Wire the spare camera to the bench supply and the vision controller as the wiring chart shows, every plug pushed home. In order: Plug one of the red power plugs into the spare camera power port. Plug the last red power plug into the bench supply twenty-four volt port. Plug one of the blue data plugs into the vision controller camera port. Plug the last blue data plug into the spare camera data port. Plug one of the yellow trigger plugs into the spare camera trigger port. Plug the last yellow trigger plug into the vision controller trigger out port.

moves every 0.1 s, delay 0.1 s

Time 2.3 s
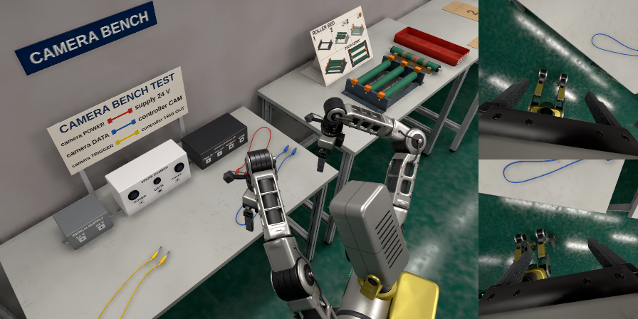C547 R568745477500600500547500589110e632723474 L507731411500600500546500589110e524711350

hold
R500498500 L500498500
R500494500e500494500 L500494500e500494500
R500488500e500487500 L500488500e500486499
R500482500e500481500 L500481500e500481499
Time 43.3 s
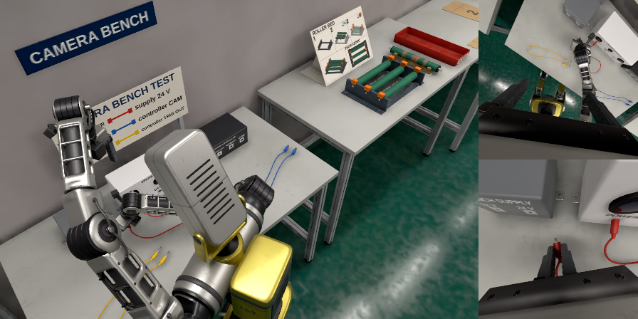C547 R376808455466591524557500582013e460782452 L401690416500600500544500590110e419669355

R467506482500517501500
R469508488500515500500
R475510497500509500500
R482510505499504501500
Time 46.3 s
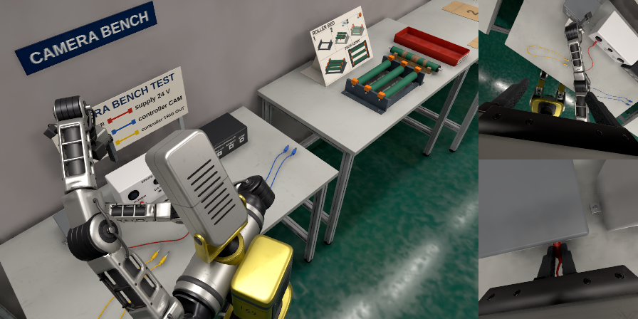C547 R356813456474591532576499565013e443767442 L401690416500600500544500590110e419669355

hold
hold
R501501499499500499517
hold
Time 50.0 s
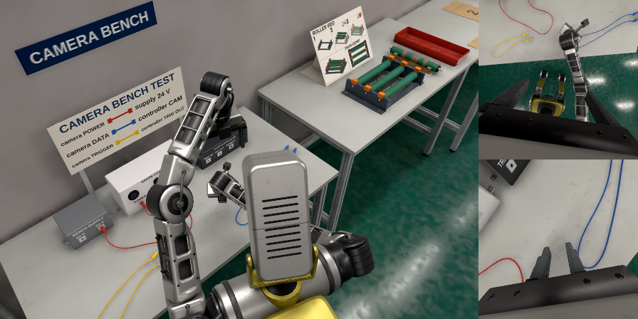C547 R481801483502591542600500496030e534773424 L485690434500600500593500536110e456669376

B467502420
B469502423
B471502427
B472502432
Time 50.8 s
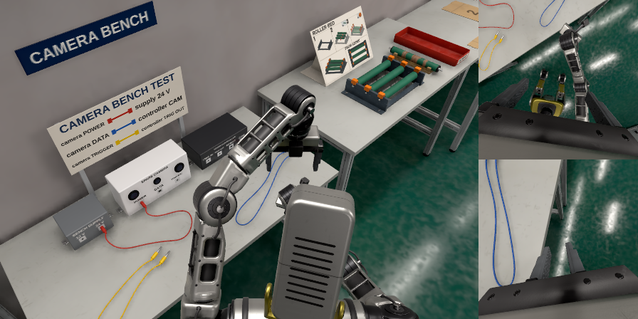C547 R546801462519591538590500456030e572773386 L530690416500600500600500495110e481669375

B485500464
R499499500 B488500472
L499500501 B492500480
B495500488
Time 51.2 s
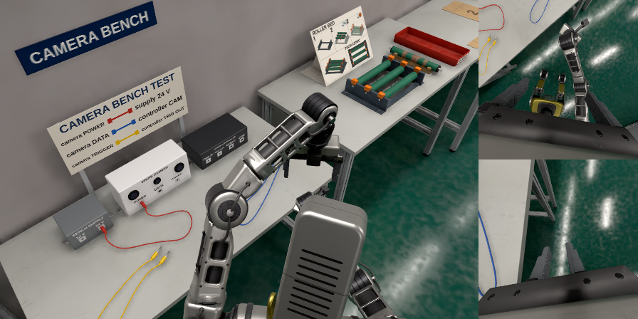C547 R560801454522591536585500447030e578772374 L540690409500600500599500485110e487669373

R498500501 B500500494
B507500492
B517500483
R502502501 B528499470
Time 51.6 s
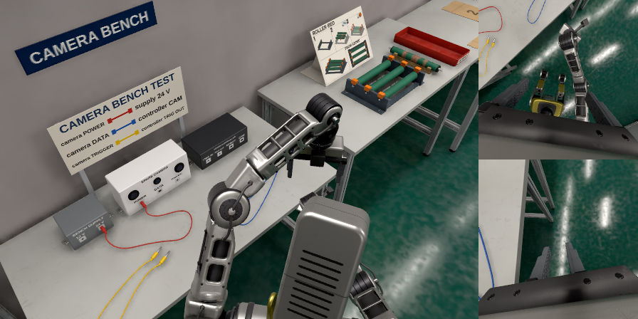C547 R563800454524591535583500444030e580772372 L542689409500600500598500482110e488669374

B539498459
B548498449
R501501500 L502501501 B555497442
B561497435
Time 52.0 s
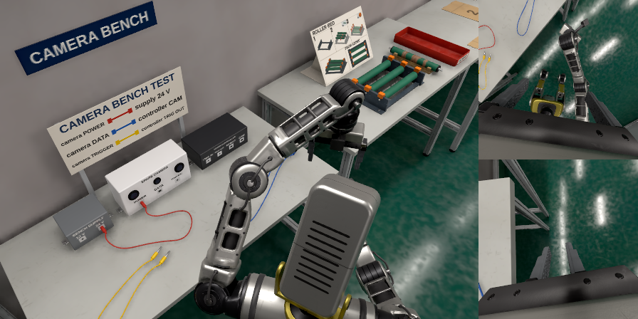C547 R586801464528591532575500434030e590772380 L559690423500600500595500470110e500669393

B565496431
B567496428
R501500500 B568495427
B567495428
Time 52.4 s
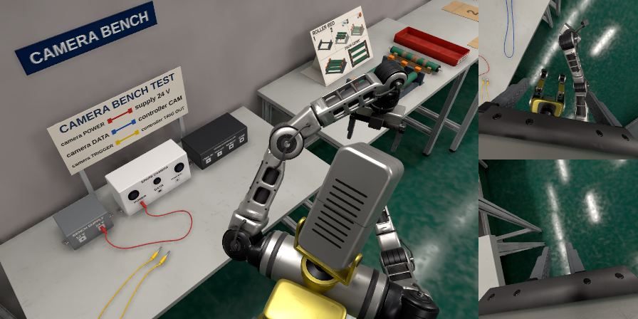C547 R624801475534591525560500420030e611773392 L590690441500600500587500451110e524669422

B564496432
B559497437
B553497444
R499499500 B545498452
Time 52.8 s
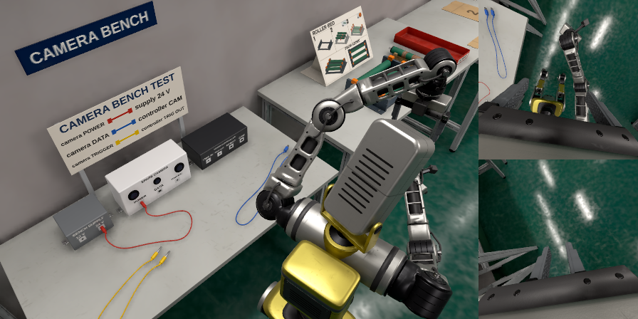C547 R667801478538591517541500409030e638773400 L625690452500600500574500433110e562669450

B535498462
R498499500 B525499473
L498499499 B515500485
R498499500 L498499500
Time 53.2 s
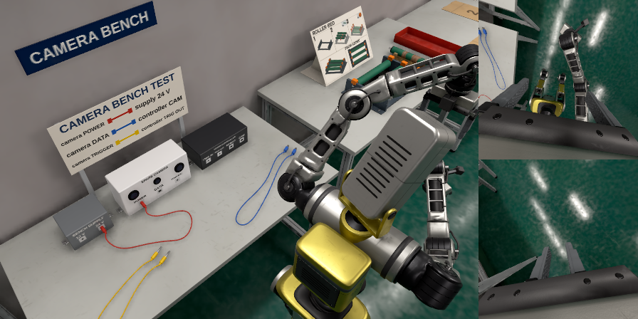C547 R683801476539591514534500406030e647772401 L640690453500600500568500427110e575669457

B502500506
R499499500 B503500516
B507500525
R500501502 L500501502 B511500533
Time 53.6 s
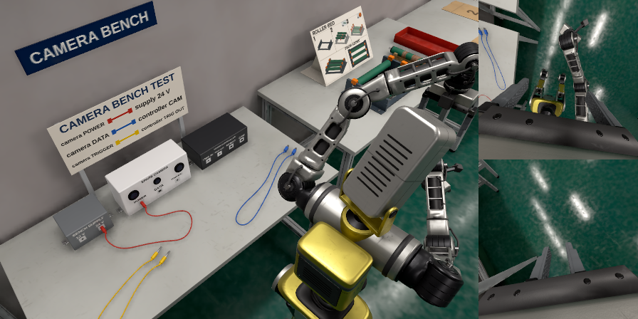C547 R681801480539591515536500407030e648772403 L638690456500600500570500429110e575669459

B514501542
B516501550
L499500501 B518501557
B519501563
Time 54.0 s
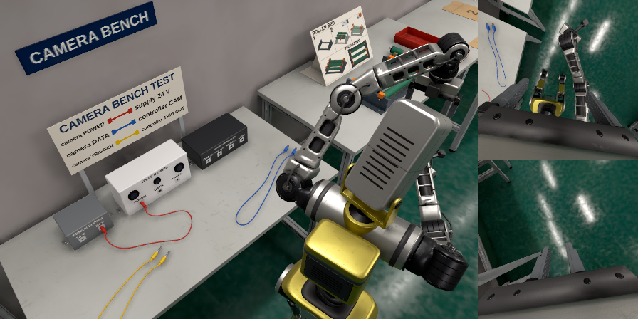C547 R669801503537591521550500413030e648772422 L631690472500600500580500440110e568669465

B521501568
R499500501 B522501573
B524502578
B525502581
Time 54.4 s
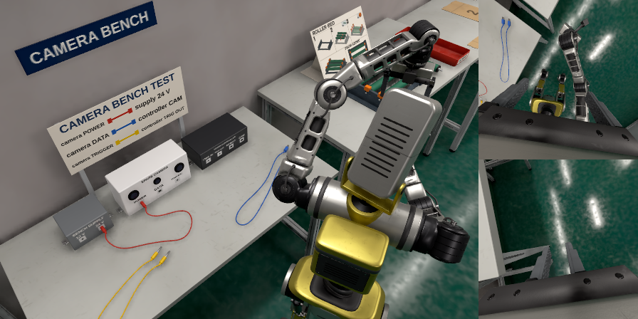C547 R651801526532591527565500424030e646772440 L619690489500600500590500456110e560669470

R499500500 B525502582
B525502583
B525502583
B525502582
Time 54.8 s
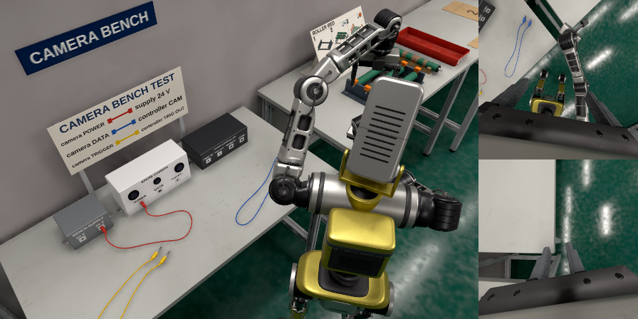C547 R617801554524591535583500445030e634772472 L596690509500600500598500483110e543669475

B524502580
B523502576
B522501572
B520501567
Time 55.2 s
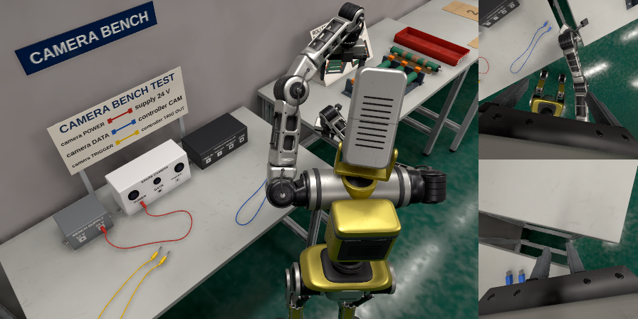C547 R587801567516591539593499463030e623772489 L576690519500600500600500503110e532669475

B518501561
B516501554
R501500500 B514501547
B512500539
